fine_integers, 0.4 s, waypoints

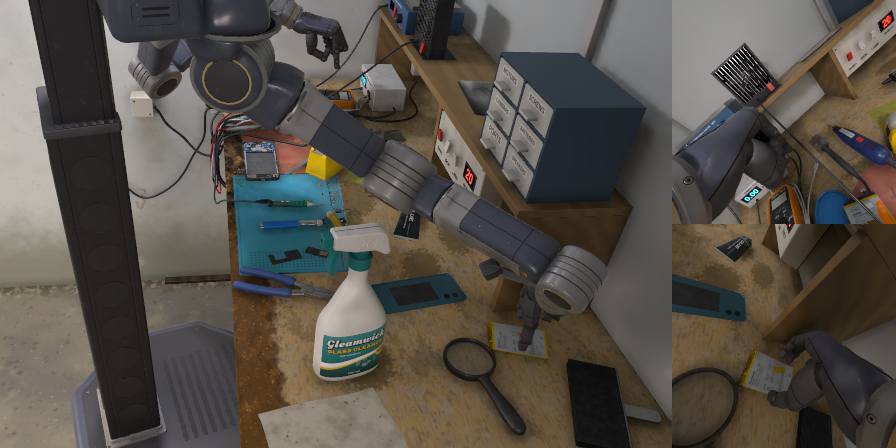R 483 -493 37, 1 1 -100, 67 75 1, 54, tips 15 12 125, 24 81 125, 6 81 125, -10 40 66, -21 39 60. L 483 295 173, 37 -21 -91, -78 45 -42, 0, tips 21 -44 81, 17 -48 125, 6 -44 75, -10 -40 66, -22 -38 60. Base. Camera -150 -1004 754, 37 72 -59, 91 -41 8
48343,-49302,3659,11168,29328,165,5407,1522,1229,12464,2382,8147,12513,649,8125,12531,-1000,3995,6640,-2086,3921,5978,48334,29501,17281,-14347,24896,-5547,0,2104,-4438,8063,1714,-4807,12462,641,-4379,7487,-980,-4045,6626,-2222,-3833,6004,0,0,0

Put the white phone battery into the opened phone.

48456,-49184,3436,8932,30104,167,5432,1535,1206,12465,2378,8154,12510,647,8150,12454,-1007,4001,6675,-2082,3942,5922,48331,29488,17284,-14348,24893,-5563,0,2097,-4429,8056,1703,-4796,12458,643,-4379,7478,-1023,-4062,6588,-2188,-3849,6038,11,4,0
